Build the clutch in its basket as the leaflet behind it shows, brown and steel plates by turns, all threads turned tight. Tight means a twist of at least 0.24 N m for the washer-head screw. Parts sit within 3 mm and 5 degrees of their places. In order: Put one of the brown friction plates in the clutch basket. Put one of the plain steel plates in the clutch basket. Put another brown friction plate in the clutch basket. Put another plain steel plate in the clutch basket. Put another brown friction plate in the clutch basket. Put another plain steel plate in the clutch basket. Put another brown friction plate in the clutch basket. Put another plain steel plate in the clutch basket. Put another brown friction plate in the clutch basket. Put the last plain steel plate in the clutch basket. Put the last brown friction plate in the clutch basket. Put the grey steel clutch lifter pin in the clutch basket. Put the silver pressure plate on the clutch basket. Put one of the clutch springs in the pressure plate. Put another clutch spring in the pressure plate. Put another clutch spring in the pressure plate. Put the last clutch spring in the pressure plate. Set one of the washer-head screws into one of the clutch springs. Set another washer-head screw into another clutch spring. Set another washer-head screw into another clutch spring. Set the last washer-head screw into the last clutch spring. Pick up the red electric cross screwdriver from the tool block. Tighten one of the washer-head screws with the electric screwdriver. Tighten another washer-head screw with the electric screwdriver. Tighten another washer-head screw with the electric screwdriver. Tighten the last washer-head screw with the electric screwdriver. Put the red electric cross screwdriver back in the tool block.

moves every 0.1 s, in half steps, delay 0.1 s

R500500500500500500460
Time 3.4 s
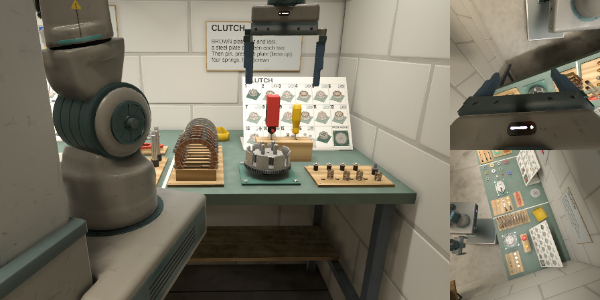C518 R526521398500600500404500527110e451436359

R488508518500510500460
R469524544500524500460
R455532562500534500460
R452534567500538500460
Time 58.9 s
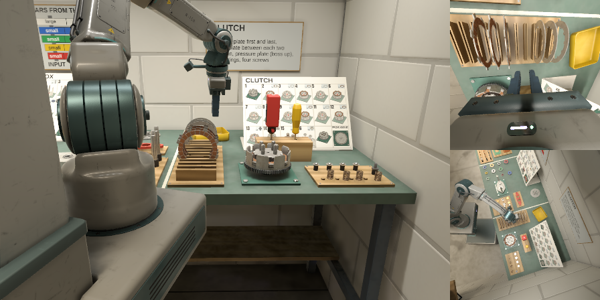C518 R488559511497599512491488599018e435469442

R429508566476514494500
R456506542486508496500
hold
R502498499501500502500
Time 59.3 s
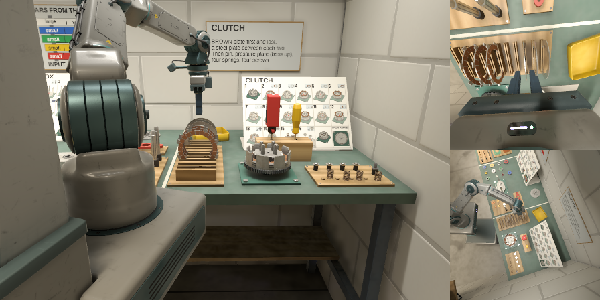C518 R478561520501600500497500600018e431479449

hold
hold
R500520500
R502538501501500502500
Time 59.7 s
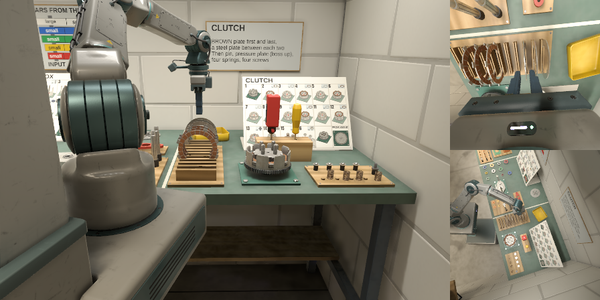C518 R478562520500600500497500600018e431480449

R501548504
R501544502499500502500e500524515
R500528500
hold
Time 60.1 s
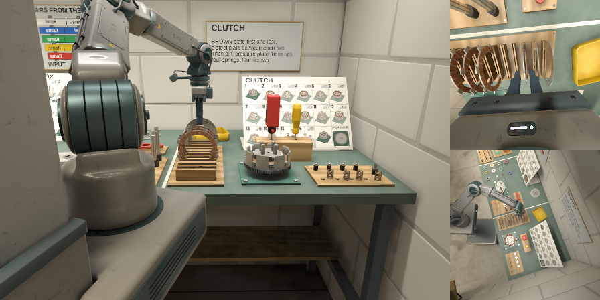C518 R479571521498600499497501600018e431484452

hold
hold
R500500500500500500482
hold
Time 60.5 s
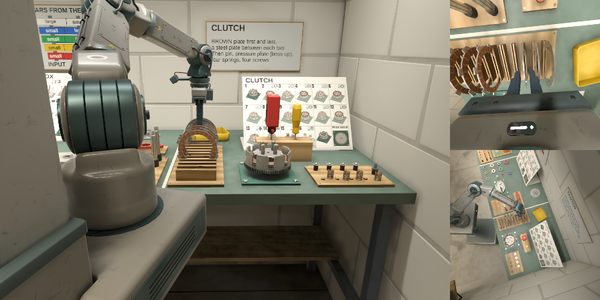C518 R479571521498600499497501600013e431484452

hold
hold
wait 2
R500452500
R501406498
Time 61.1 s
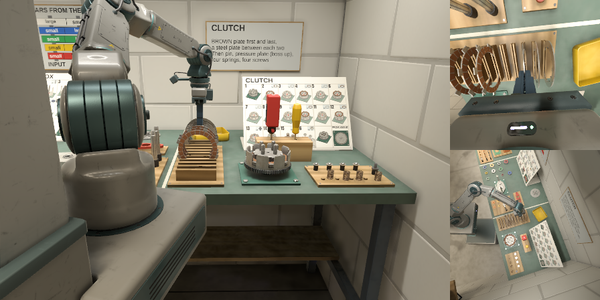C518 R479568521498600499497501600002e432482451

R501382496
R505388495502500501500e507460473
R517400487509496504500
R531418477519492507500
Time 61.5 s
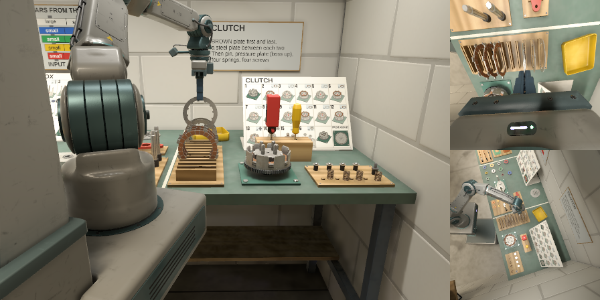C518 R481542519496600504495495600002e434472444

R545454467528490511500
R553494460532488512500
R555522458532486512500
R555530458534486511500
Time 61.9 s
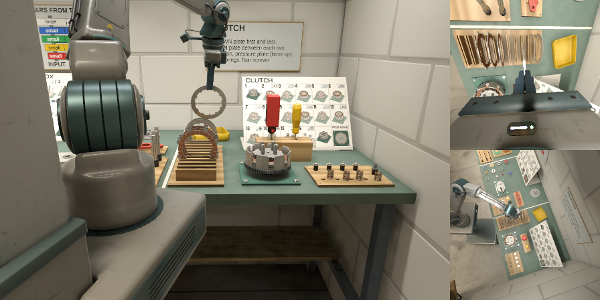C518 R490540512488596524488475596002e441459433

R555532458535486513500e555468468
R554530456535486513500
R555530458534486511500
R556530455532486512500
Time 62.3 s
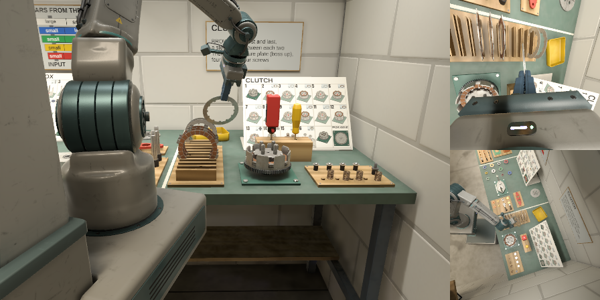C518 R502547503476585546483450585002e455454428

R556530455532486512500
R554528456534486511500
R554526456536486511500e580528513
R554526454535486513500e585538520
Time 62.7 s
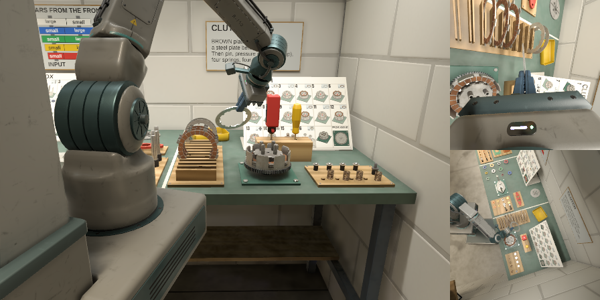C518 R514553493464569563481428567002e472457429

R554528454535486513500
R555528453534486511500
R555528451534484511500
R553528452532484512500
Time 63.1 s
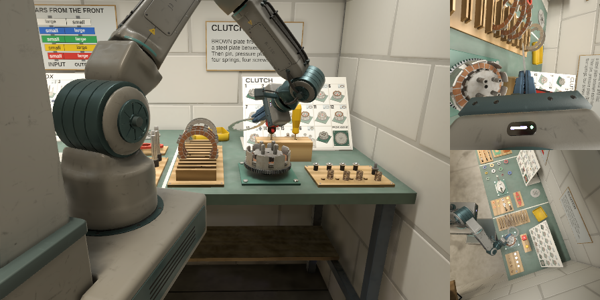C518 R526559483451547574482412544002e493468431

R554528449533486514500
R552528450533488514500
R550534455530488510500e601570459
R541538461525490508500e593562447
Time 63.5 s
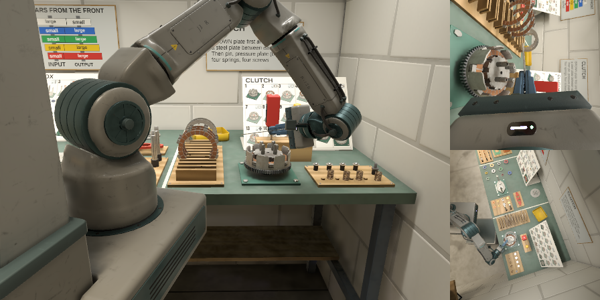C518 R537565473441524577487403521002e515483427

R525522476516494506500e556538463
R506508492e519514486
hold
hold
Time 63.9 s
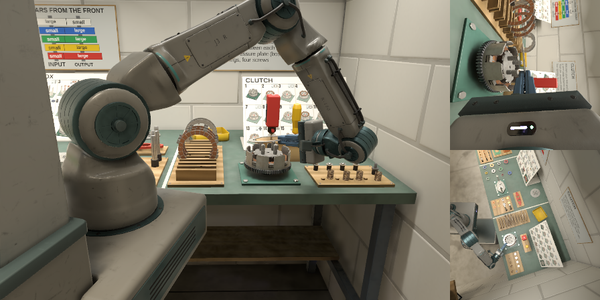C518 R540568470438517577489401513002e522488422

R502514501e510506491
R501530502e520516484
R500538500e520522490
R500534500
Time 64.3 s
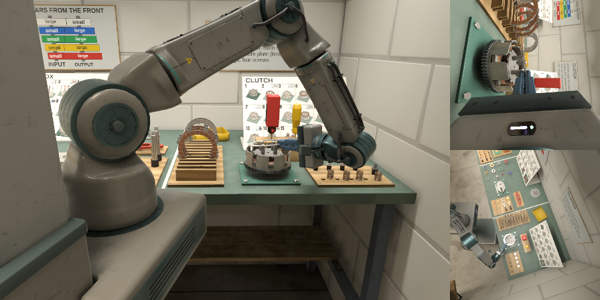C518 R540573470438517577490401513002e525491420

R498520501
R498508501
hold
hold
hold
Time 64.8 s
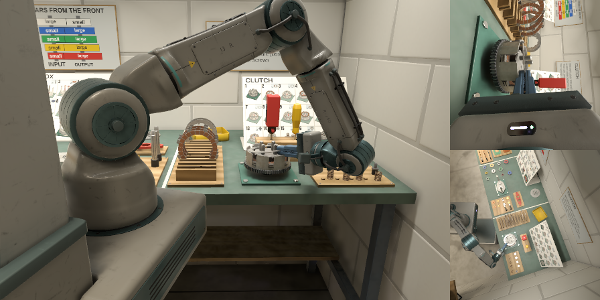C518 R540576470438517577490401513002e526493420

R500500500500500500510
R500500500500500500507
hold
hold
R501502502
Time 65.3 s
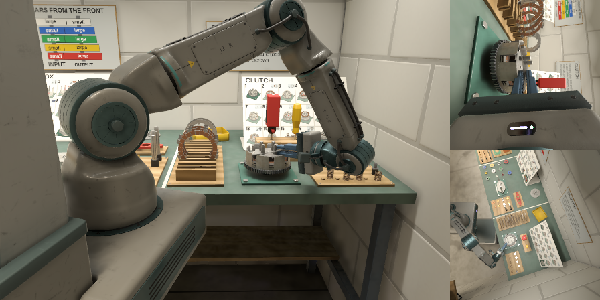C518 R540576470438517577490401513007e526493420

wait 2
R515498481
R530494465499500498512e515498473
R526494468489502491500e502478479
R519504478476502482500
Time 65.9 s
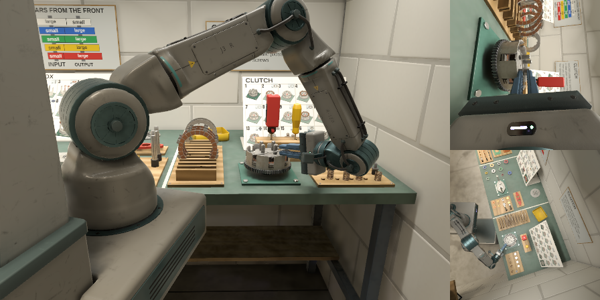C518 R542574467438517577489401513017e527491418

R514506484471502477500
R517504481470502475500
R513500486472500475500
R503494497473500477500
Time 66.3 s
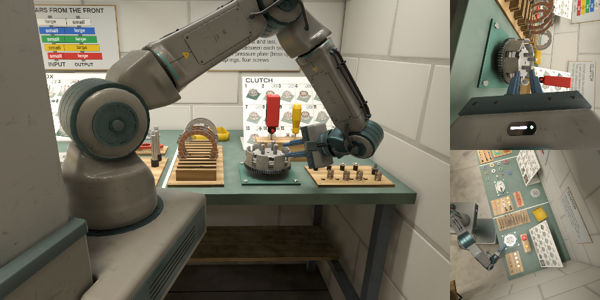C518 R545575464444541572475409532019e520482419

R500494500473500478500
R502496499473500478500
R501496498473498478500
R501496496474500480500
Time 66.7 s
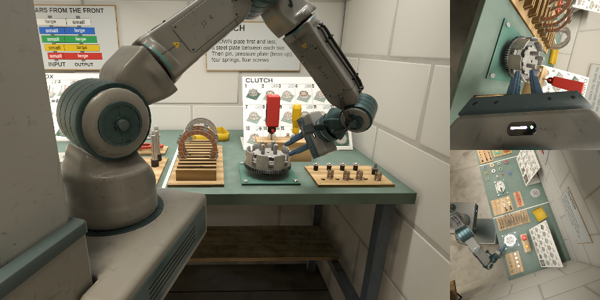C518 R546574463452563561461422549019e510473423

R503496497484500488500
hold
R503500497
hold
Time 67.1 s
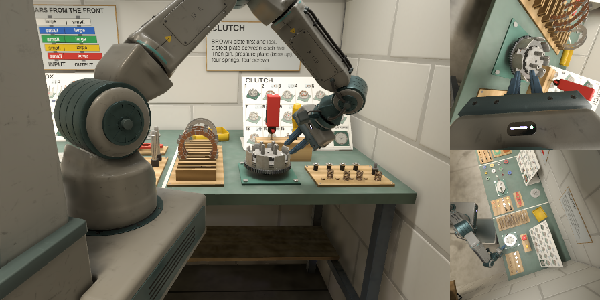C518 R546573463456571555455430556019e506471424

hold
hold
R463490515488510495500
R427476527477520492500e402438513
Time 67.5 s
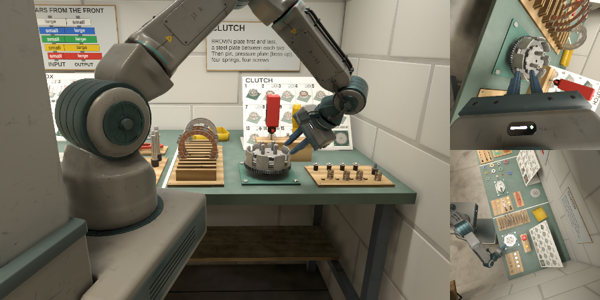C518 R544573464459574553456432559019e503469424

R407468532472524489500
R413470529472524489500
R414472528473524491500
R412474527473524491500
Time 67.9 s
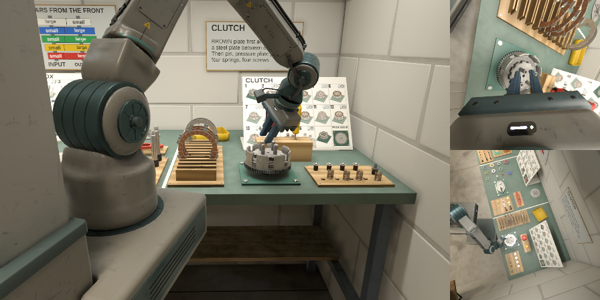C518 R524566470473586543464450578019e479455423

R412480527470524490500
R412482527470524490500e400478491
R411486529473524491500e404488498
R411490529473524491500
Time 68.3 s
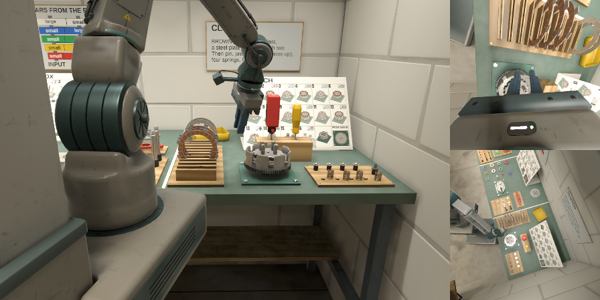C518 R505562476487595527476471592019e457449421

R412492527470524490500
R412492527470524490500
R410494527473524491500
R415494524474522491500
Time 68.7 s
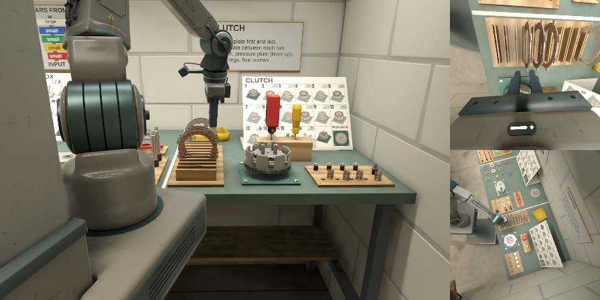C518 R484560482498600505493495600019e439452423

R448496515484514494500e442524516
R481500505493506498500e476514509
hold
R502500499
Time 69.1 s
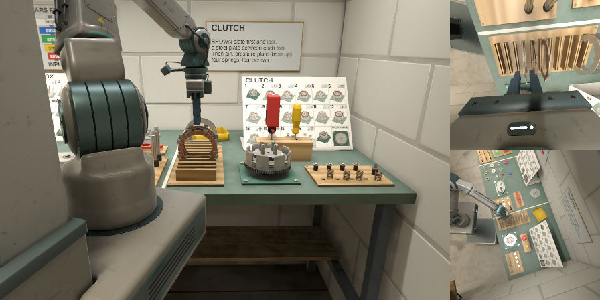C518 R480560483500600500497500600019e431455425

hold
hold
R500516500
R498534501501500502500
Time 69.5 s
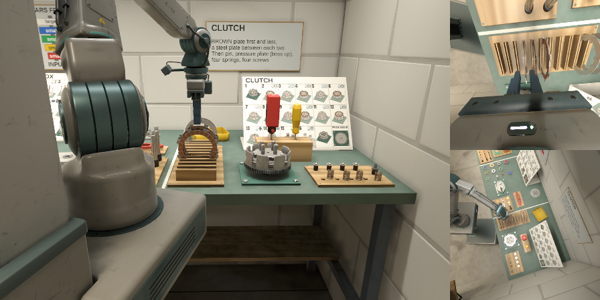C518 R480561483500600500497500600019e431455425

R498542501
R500538500
R499524498
hold
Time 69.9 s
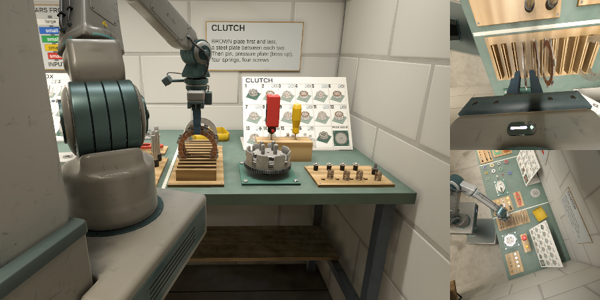C518 R479569483499600500497500600019e432458429

hold
hold
R500500500500498500482
hold
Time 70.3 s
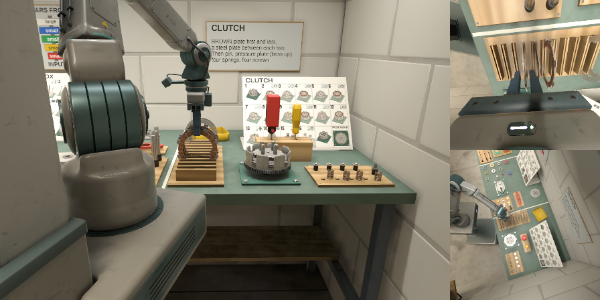C518 R479569483499600500497500600003e432458429

hold
hold
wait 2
R502454499
R502408499
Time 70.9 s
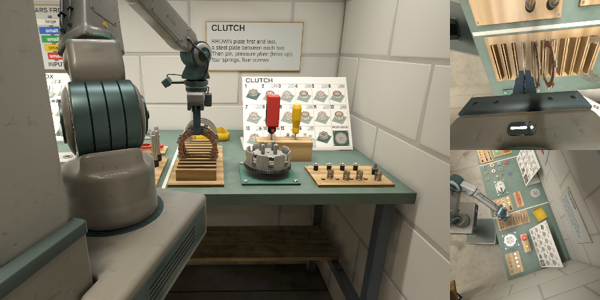C518 R479568483499600500497500600002e432457427

R501386498
R501390498e502466449
R510394497505500503500e510466447
R522402496514498504500
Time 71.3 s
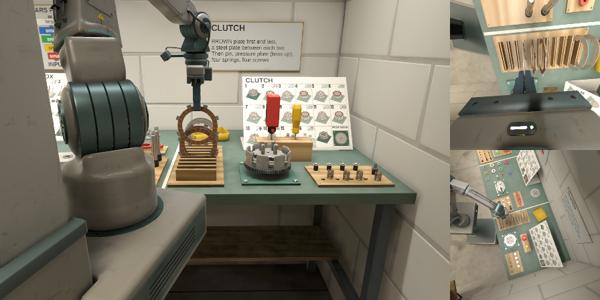C518 R480545483499600501496499600002e433448415

R539428491524494506500
R551458488531492508500
R553482489536492509500
R553498489536492509500
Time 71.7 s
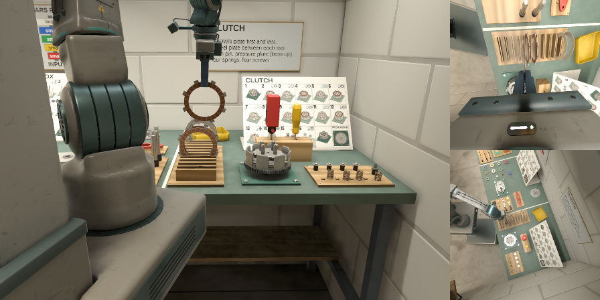C518 R488531481494598520492480598002e445441402

R551512490535492507500
R551520490536492509500
R551528490538492508500
R553534489537492506500
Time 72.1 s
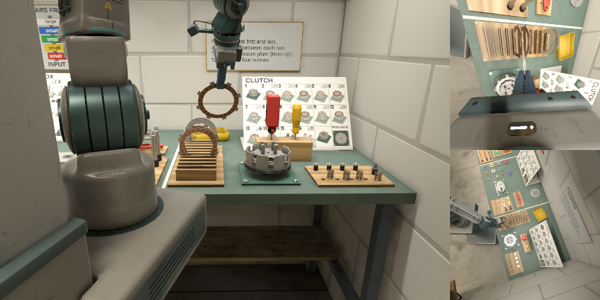C518 R501535479485587547489451586002e454439399

R553540487535490507500
R551544488536490509500
R553546489538492508500
R555544489537492506500e568548579
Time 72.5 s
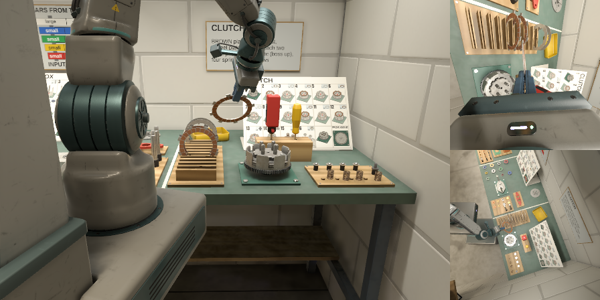C518 R511543477477573565488432572002e465444410

R554544487537492506500
R553546487537492506500
R554546485537492506500
R553544483535490507500
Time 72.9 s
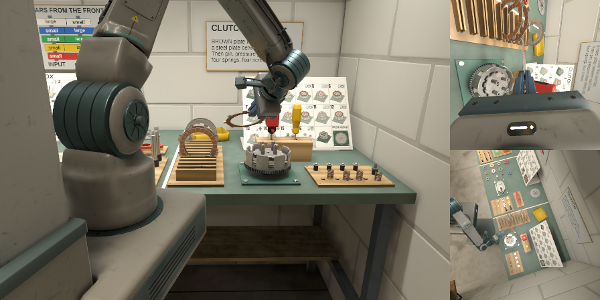C518 R522553474470551580489414550002e484458425

R551544483536490509500
R551546483536492509500
R547550483533494507500
R537548485526494505500e591576485
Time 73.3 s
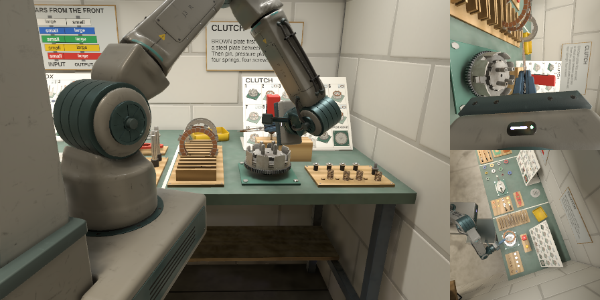C518 R534563470463527589492404525002e507477429

R521532492516496504500e559544479
R507510496
hold
hold
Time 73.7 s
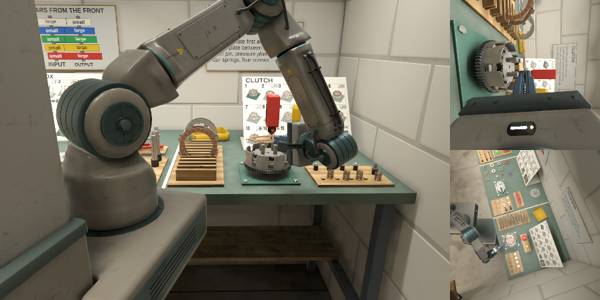C518 R538568469460517590494401515002e515483426

hold
hold
R502516499e512506492
R504530499e525514485
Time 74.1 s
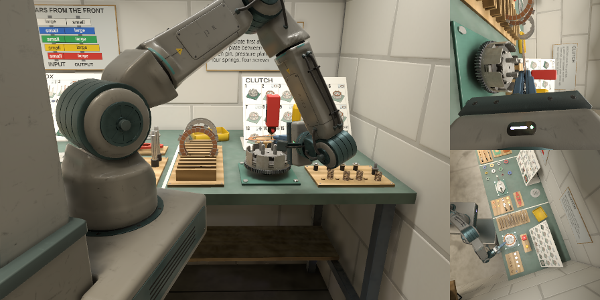C518 R537568469460517590493401516002e516483426

R503536497e524522489
R501534498
R502522499
R502508499
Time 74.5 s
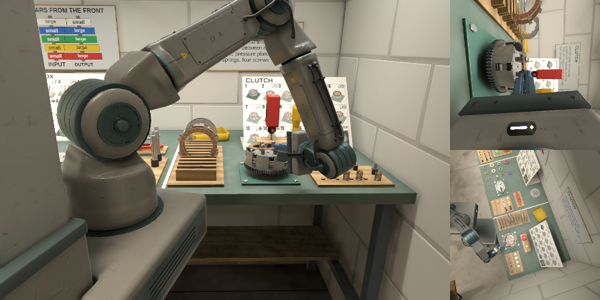C518 R538575468460516590494401515002e520488425

R501502502498500499500
hold
R499500502498500501510
R499500502500502500506
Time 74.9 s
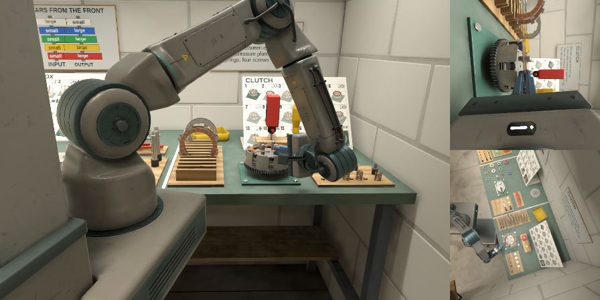C518 R538575468460517590493401515011e520488425

hold
hold
hold
hold
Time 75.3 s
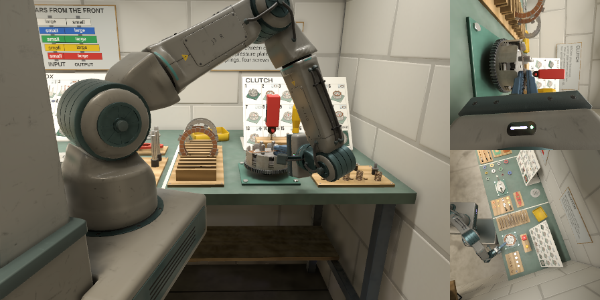C518 R538576468460517590493401516006e520488425

hold
R510496476e512494482
R519492457498500499512e522486459
R519492464486500496500e503470468
R511500480472500489500
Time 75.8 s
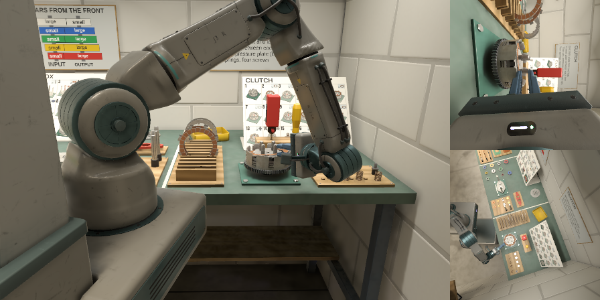C518 R540574464460520590492402518017e521484420

R508504485467502486500
R504496493469500486500
R501496496469500486500
R501496498469500486500
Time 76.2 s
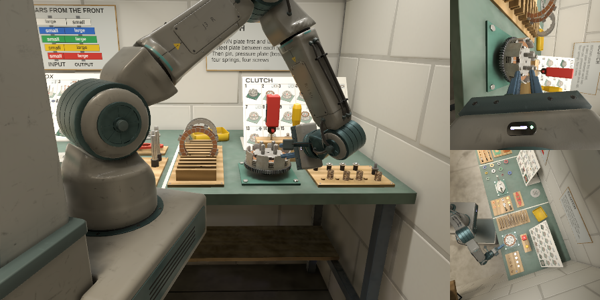C518 R541574461464544582483410541018e513475422

R499496498469500486500
R501496496469500486500
R503496495469500486500
R503496495470500488500
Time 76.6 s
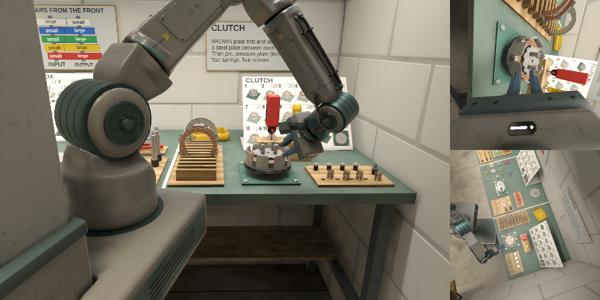C518 R542573460469565569474424560018e502468424

R501496498481500493500
R502498499
hold
hold
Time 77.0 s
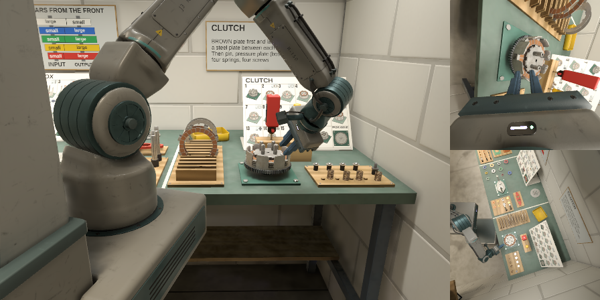C518 R542573460472572564472430566018e498466425

R473486528491504496500
R447472556482508495500
R431464573478510494500e400458514
R435466570478512496500e403466511
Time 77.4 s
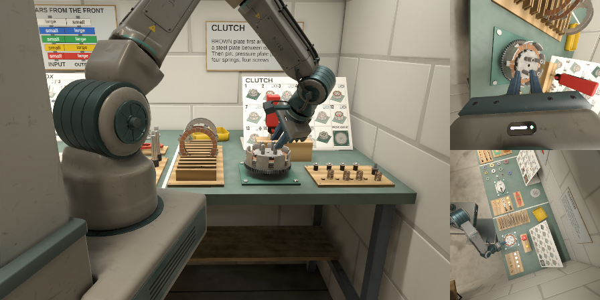C518 R533568469477579557473439574018e485459426

R436466570478512496500
R436466568480510495500
R436468570480510495500
R436472570478510496500
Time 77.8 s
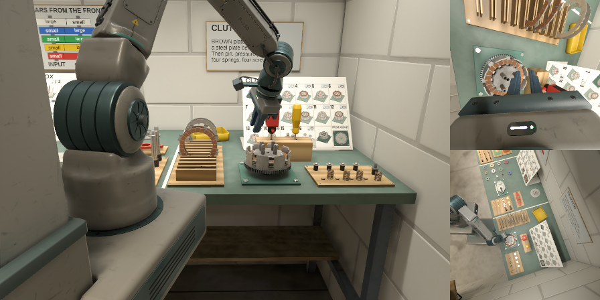C518 R519561484484588545477452585018e467454427

R433478573478512494500
R433484571478512494500e424518532
R433492571478512496500
R433498573476512496500
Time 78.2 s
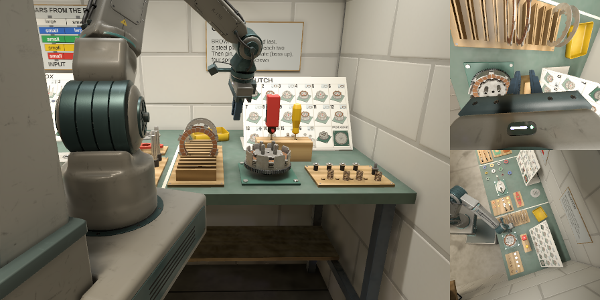C518 R505558500490595531483468593018e451458433

R433504573476512494500
R431508571478512494500
R431510571478512494500
R433510571478512496500e458572551
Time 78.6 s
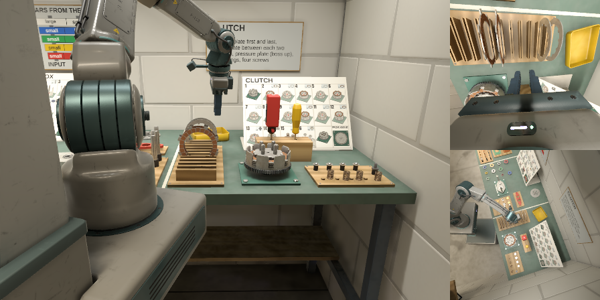C518 R490559515496599514490486599018e439469443

R433510573478512496500
R436508568480510495500
R459504540489506497500
R487502514
